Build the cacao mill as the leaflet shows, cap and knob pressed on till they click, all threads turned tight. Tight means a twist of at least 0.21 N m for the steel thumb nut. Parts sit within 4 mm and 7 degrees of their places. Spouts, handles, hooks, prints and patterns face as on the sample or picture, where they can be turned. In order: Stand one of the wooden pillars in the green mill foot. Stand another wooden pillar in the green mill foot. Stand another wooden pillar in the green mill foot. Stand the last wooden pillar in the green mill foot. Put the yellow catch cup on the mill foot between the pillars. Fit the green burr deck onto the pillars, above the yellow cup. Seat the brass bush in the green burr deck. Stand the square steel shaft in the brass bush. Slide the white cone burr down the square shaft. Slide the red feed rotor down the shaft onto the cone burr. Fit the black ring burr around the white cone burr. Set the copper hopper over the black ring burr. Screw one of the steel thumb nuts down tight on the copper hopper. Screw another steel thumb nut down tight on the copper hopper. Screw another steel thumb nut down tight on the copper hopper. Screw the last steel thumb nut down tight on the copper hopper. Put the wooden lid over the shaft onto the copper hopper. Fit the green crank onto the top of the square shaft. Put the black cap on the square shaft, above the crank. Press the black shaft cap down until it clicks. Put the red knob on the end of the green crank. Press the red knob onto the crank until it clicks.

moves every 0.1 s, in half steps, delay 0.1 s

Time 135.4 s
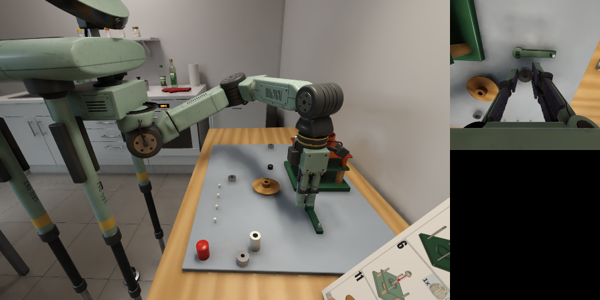C527 R549584358500600499516499401026e508531439

R519432558502400502500e481482526
R522430562500400502500e473468525
R522428562500400500500e477474523
R519432556500406500500e480478519
R518444550502414500500e479474513
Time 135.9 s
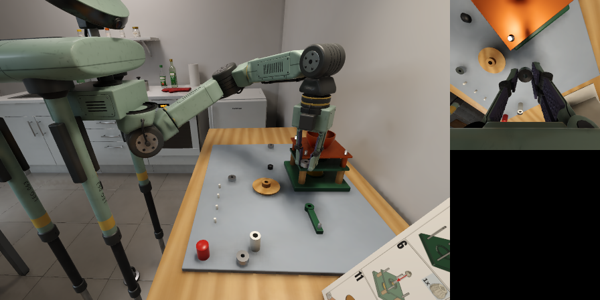C527 R554566373500600499586500449026e503525445

R518458548502420500500
R515474544500426500500
R513492539500434500500
R512502531500442500500e498510514
R509512521502462500500e506524515
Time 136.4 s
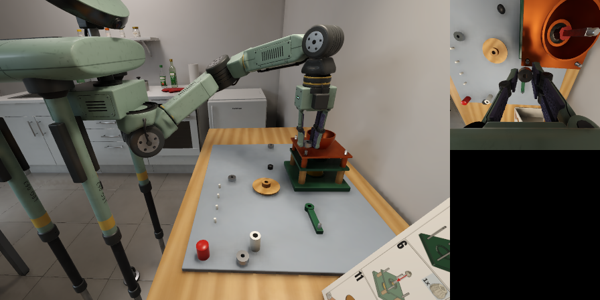C527 R558561384500600500600500510026e498521449

R506520513
hold
R500506502
R500500500
hold
hold
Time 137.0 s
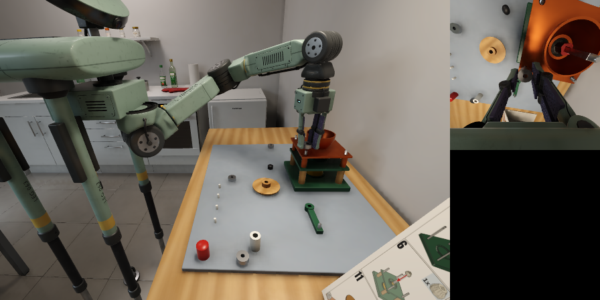C527 R558563385500600500599500516026e499524450

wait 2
R500504500498490500500
R500510500498482500500
R500516502500486500500
R498518500
R498518500
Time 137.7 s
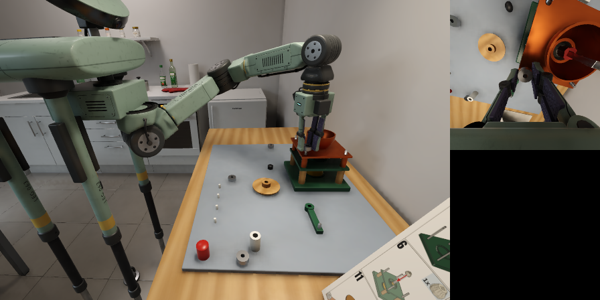C527 R558566385500600500597500524026e499524451

R500514500
R500508500
hold
hold
R500502500500548500500
R500502500500598500500
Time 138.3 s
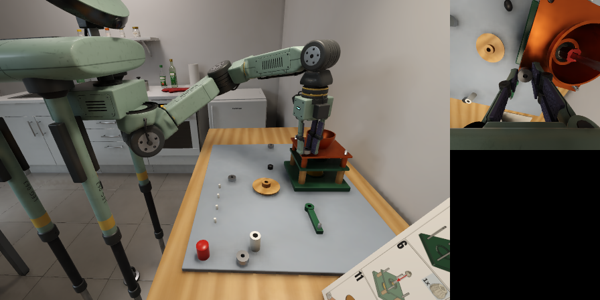C527 R558568386500600500597500522026e499525452

R500502500500624500500
R500502500500626500500
R500502500500628500500
R500502500500628500500e518536498
R500502500500630502500
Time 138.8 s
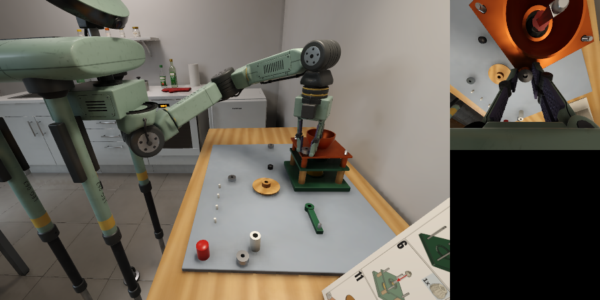C527 R559568386500600500557500418026e503533452

R498502500500628502500e502506500
R498502500500628500500
R498502500500628500500e502504500
R498502500500626502500e500496498
R498502500500626502500
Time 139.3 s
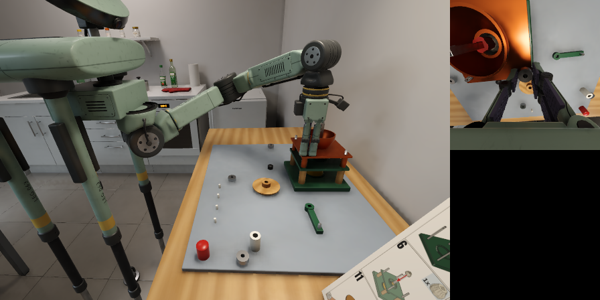C527 R559568385500600500462500408026e504534452

R498502500500628500500e498496500
R498502500500630500500e500498500
R498502500502628500500
R498502500502630500500e500500500
R498502502500628500500
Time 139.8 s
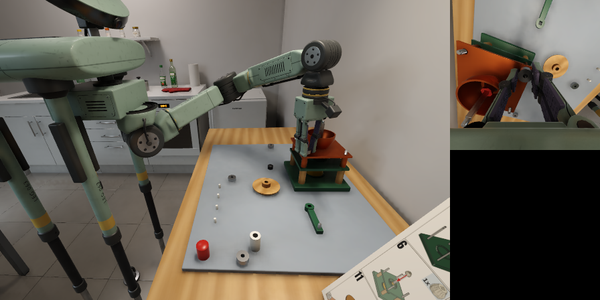C527 R559568385500600500400500493026e504535451

R498502502500630500500e502506502
R498502502502628500500e498494500
R498502502500628500500
R498502502500626500500e500498500
R500502502502618500510e496492500
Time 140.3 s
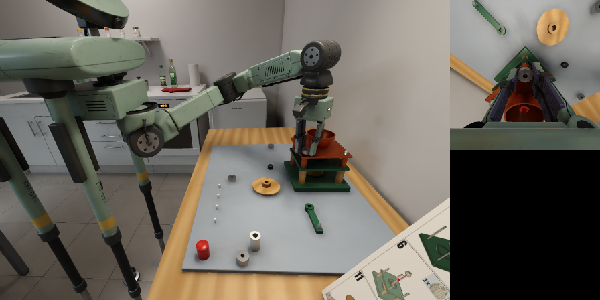C527 R558568385500600500451500587026e504535452

R500502502500578500507
R500502500500532500500
R500500500500506500500
R500500500500492500500
R500500500500450500500
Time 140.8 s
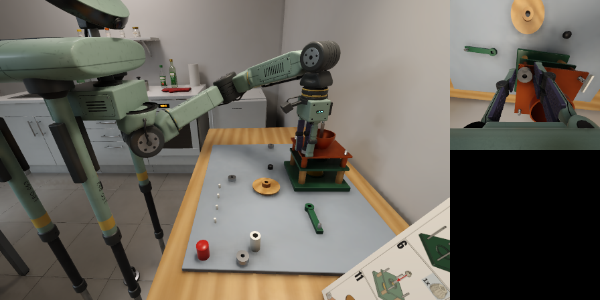C527 R558568385501600500493500600033e503534452

R500500500500404500500
R500498500500380500500
R500498500500372500500
R500500500500372500500e485464496
R500500500500372500500
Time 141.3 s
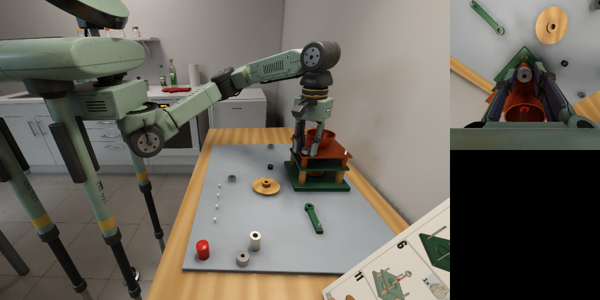C527 R558568385500600500419500559033e500527451

R500498500500374500500e494486499
R500500500500376500500
R502502500500372500500e504508500
R500500500500372500500
R500498500500372498500e502506502
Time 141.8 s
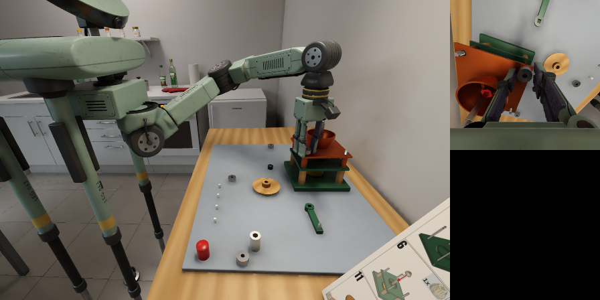C527 R559568385500600501412500453033e499525451

R500498502500374498500
R500500500500374500500e502510504
R500500502500374500500e502504500
R500500500500374500500e500502500
R500500500500372500500e498496500
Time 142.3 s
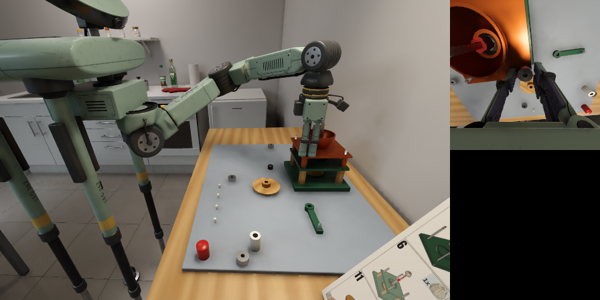C527 R559568386500600500514500401033e499525451

R500500500500374500500e500502502
R500500500500370500500e500502502
R500500500500372500500e500502502
R500500500500374500500e500502502
R500500500500374500500
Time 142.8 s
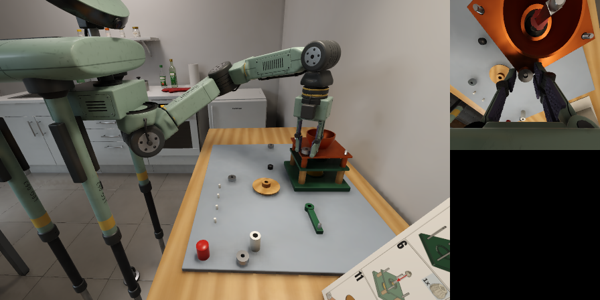C527 R558568386500600500591500458033e499526452

R498500500500382500484
R498498500500424500500
R500500498500468500500
hold
hold
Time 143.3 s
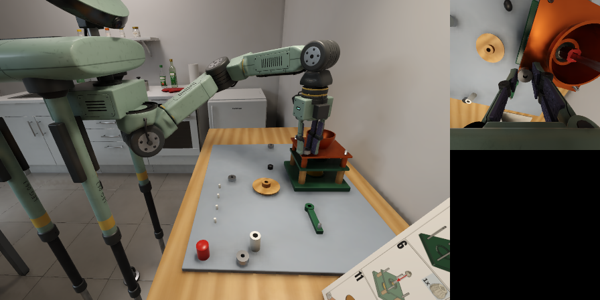C527 R558568386500600500597500525027e497522451

hold
hold
hold
hold
hold
R500500500500550500500
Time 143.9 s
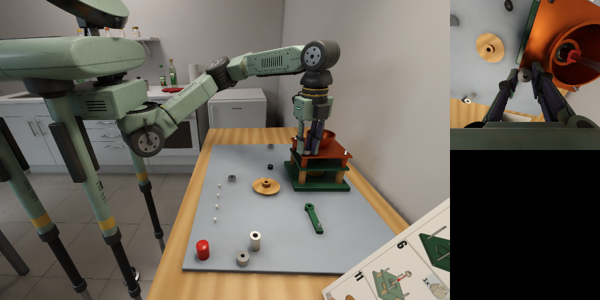C527 R558568386500600500597500525026e497522451

R500502500500600500500
R500502498500626500500e519542506
R500502498500628500500
R500502498500630502500
R500502498500630502500
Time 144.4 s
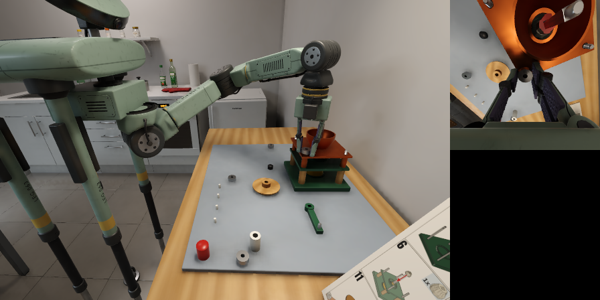C527 R559568386500600500573500432026e501530452

R498502498500626502500
R498502498500626502500
R498502498500628502500e506512499
R498502500500626502500
R498502500500628502500e504510500
